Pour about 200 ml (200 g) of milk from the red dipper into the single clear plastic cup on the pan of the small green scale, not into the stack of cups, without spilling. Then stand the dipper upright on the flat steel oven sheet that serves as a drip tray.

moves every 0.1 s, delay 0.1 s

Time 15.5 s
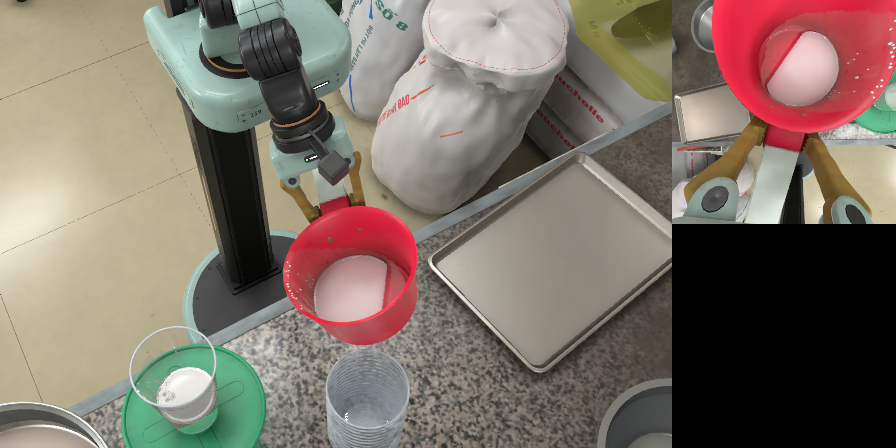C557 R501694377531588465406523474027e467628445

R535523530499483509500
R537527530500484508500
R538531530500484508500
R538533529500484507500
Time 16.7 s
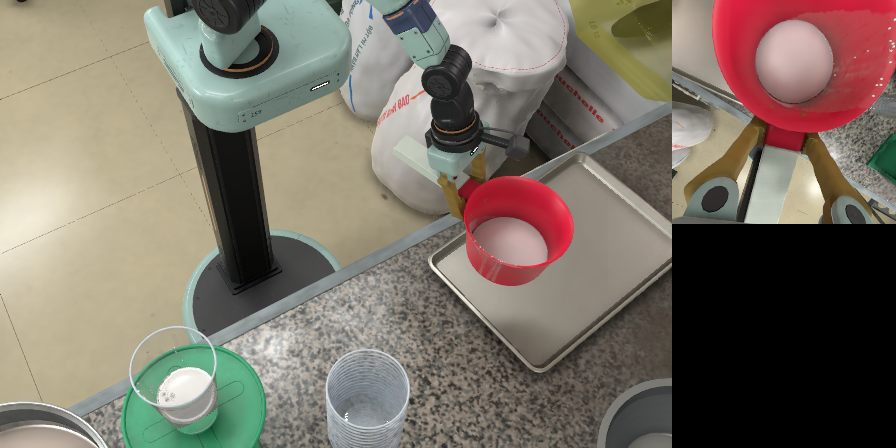C557 R549737414524595481439500420027e502649443

R531544522501488498500
R527545520500489498500
R523546517499489498500
R517542512499490498500
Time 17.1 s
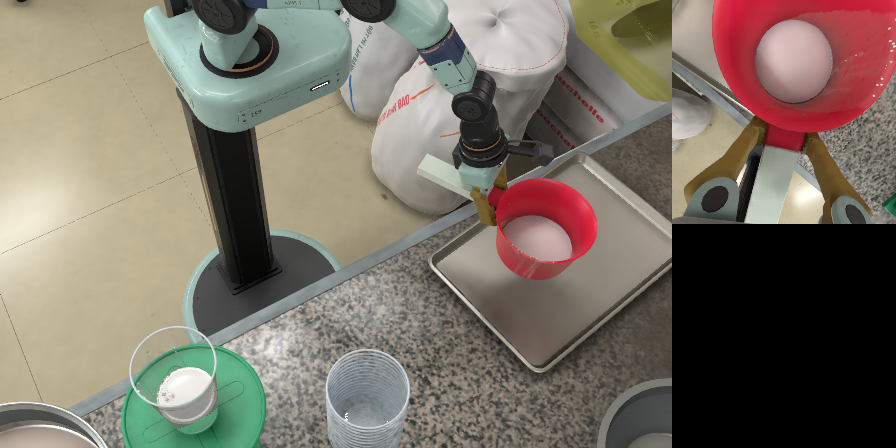C557 R560754422527595486452500412027e509662444

R510536507499492498500
R505529503499494498500
R503522502500496498500
R501516500500497499500
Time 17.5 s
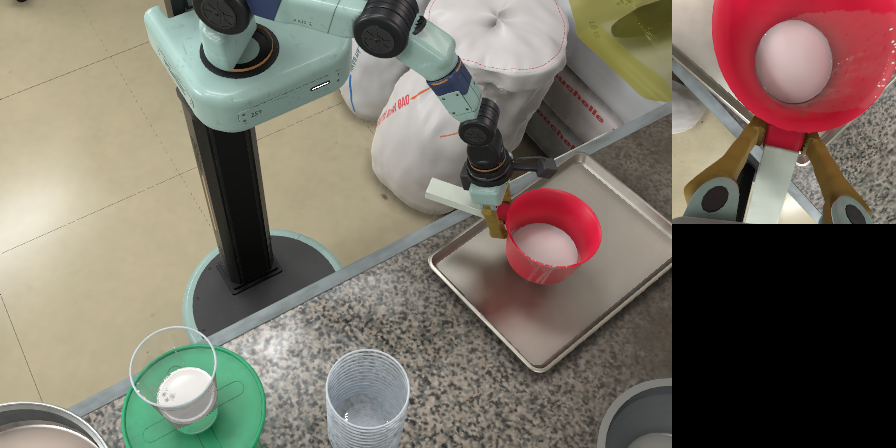C557 R565769426530595488464500407027e513678445

R500512500499498499500
R499509499499498499500
R499507500
hold
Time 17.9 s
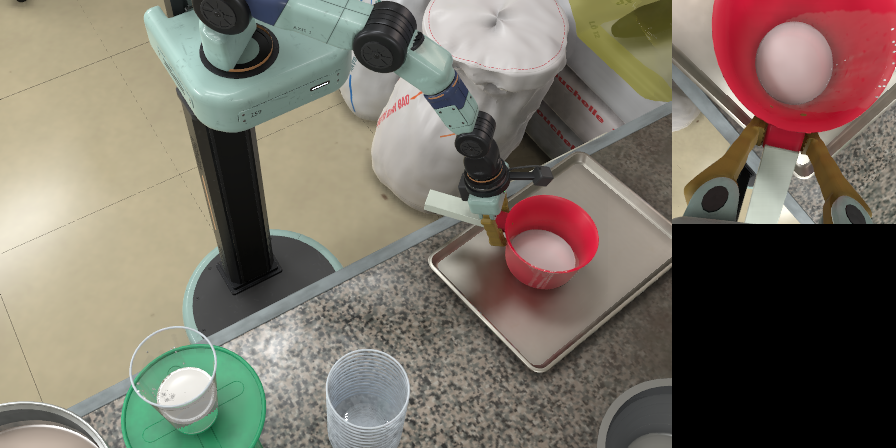C557 R565775426531594489468499405027e513683445

hold
R500500499
hold
hold
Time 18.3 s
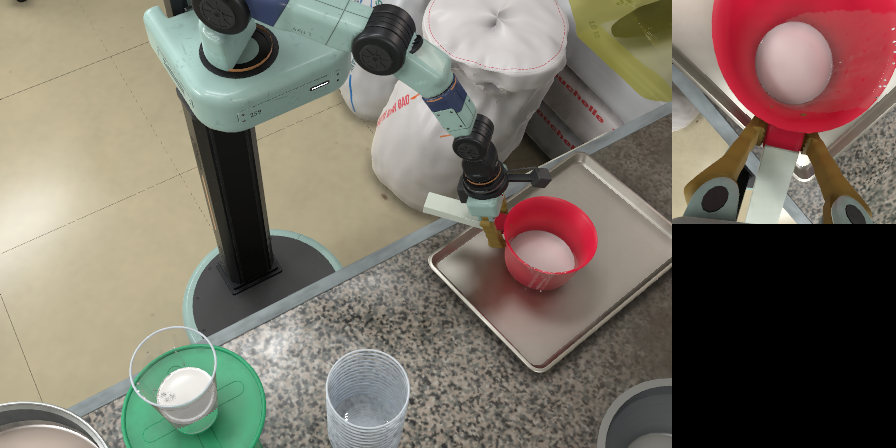C557 R565776426532594489468500405027e513684445

R500501500500500500535
hold
hold
hold
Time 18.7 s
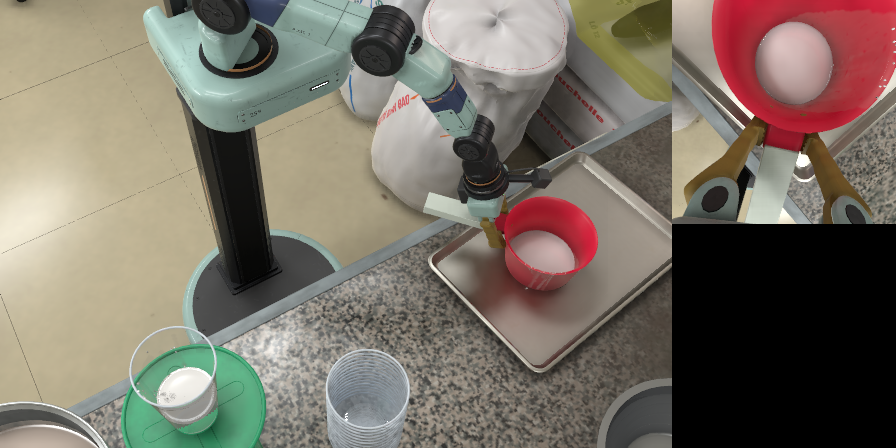C557 R565776426532594489468500405027e513685445

hold
hold
hold
hold
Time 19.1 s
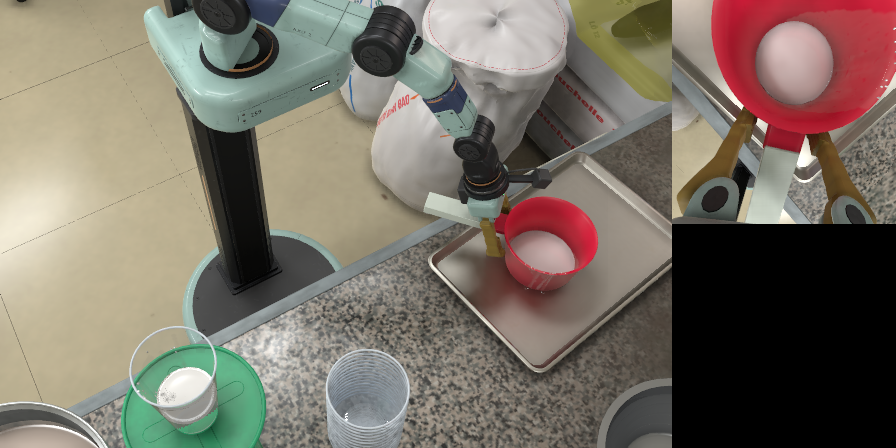C557 R565776426532594489468500405062e513685445

R497498500
R492494502
R487485504
R483474506
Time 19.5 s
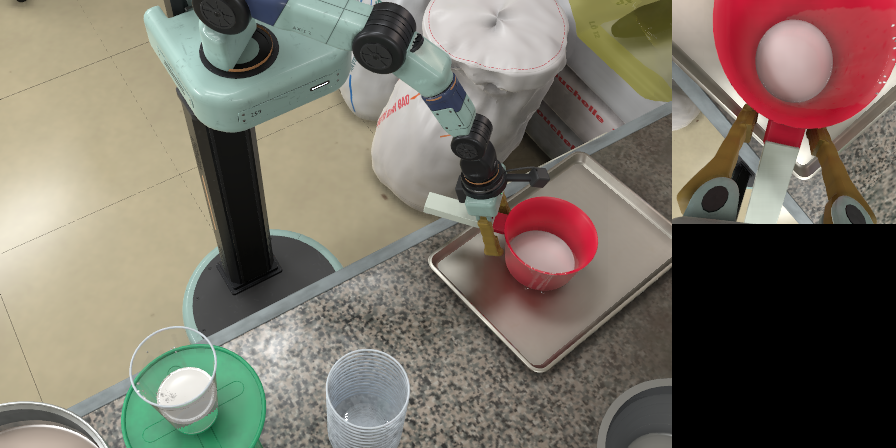C557 R563775427532594489468500405062e513679445

R483464506
R485458505
R487457504
R489459503
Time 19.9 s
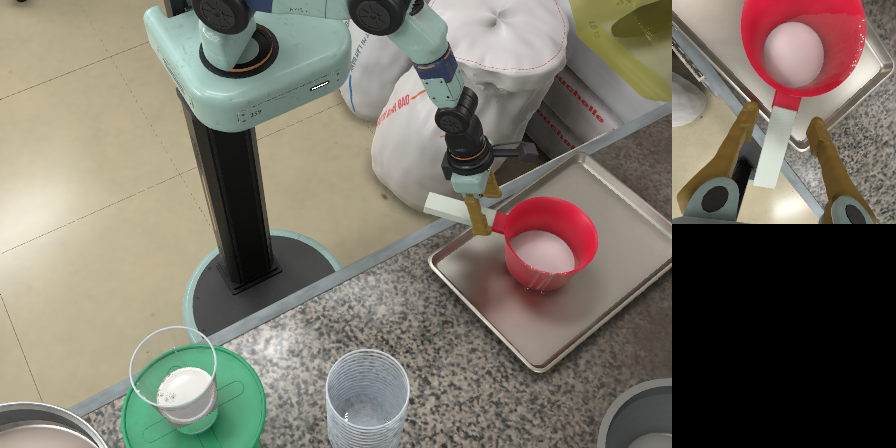C557 R557761429532594489468500405062e511664445

R492465503
R495474502
R497484501
hold
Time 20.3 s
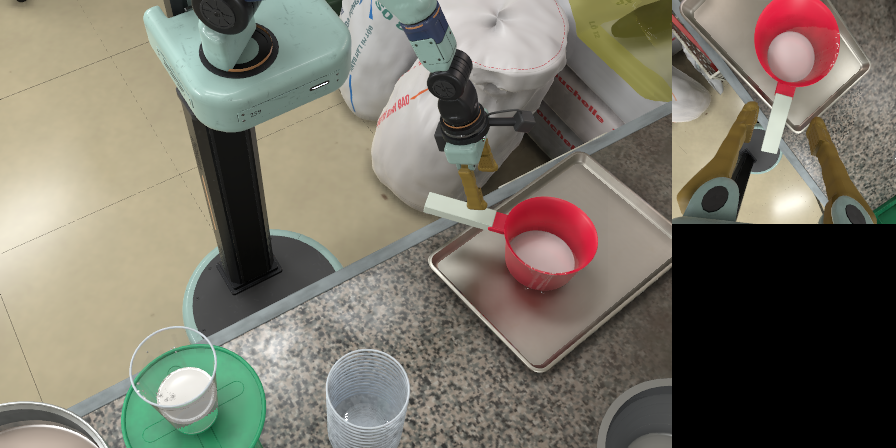C557 R554746430532594489468500405062e505650447

hold
hold
hold
hold
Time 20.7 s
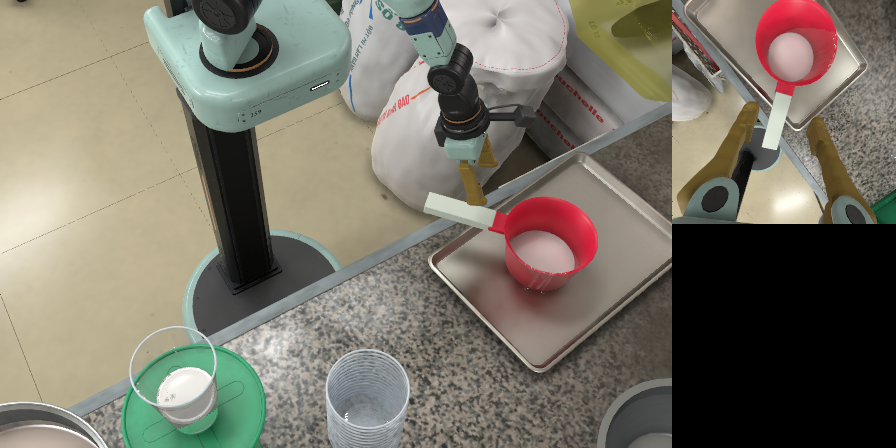C557 R554745430532594489468500405062e504650447

hold
hold
hold
hold
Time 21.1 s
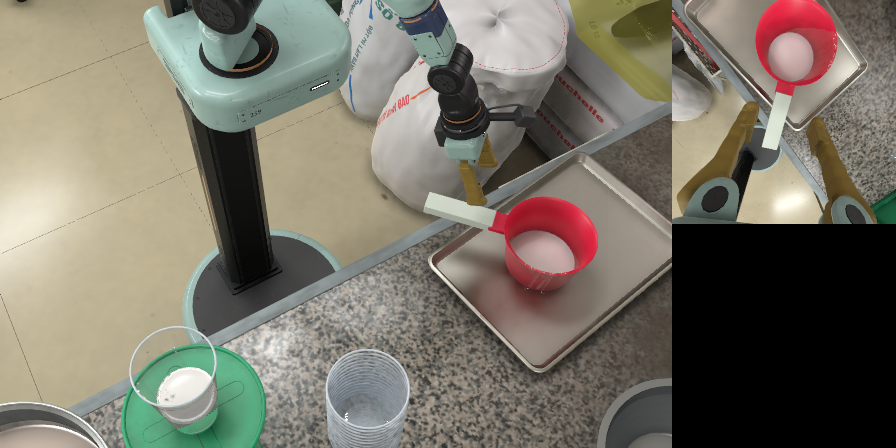C557 R554745430532594489468500405062e504650447

hold
hold
hold
hold
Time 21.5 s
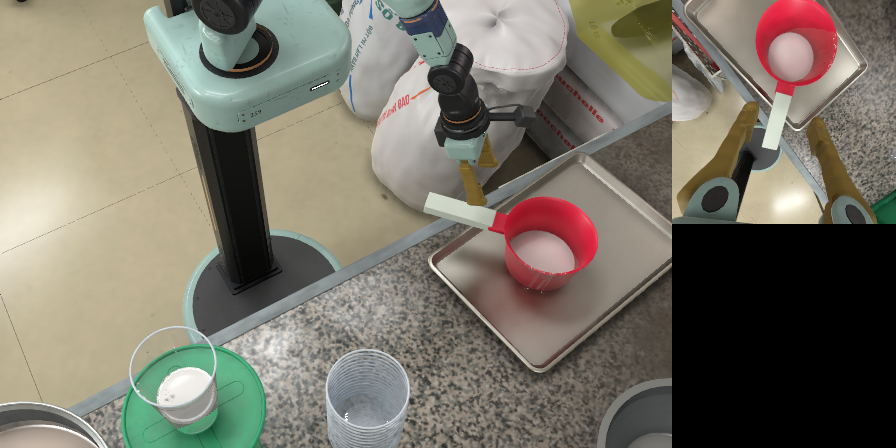C557 R554745430532594489468500405062e504650447

hold
hold
hold
hold
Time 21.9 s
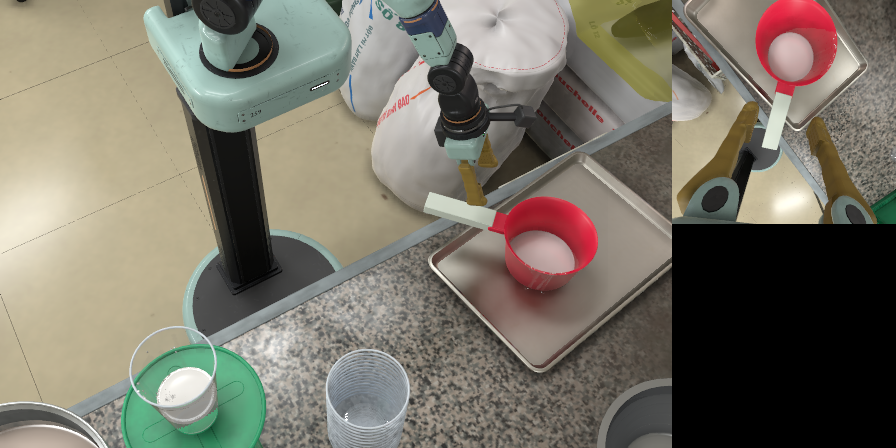C557 R554745430532594489468500405062e504650447

done
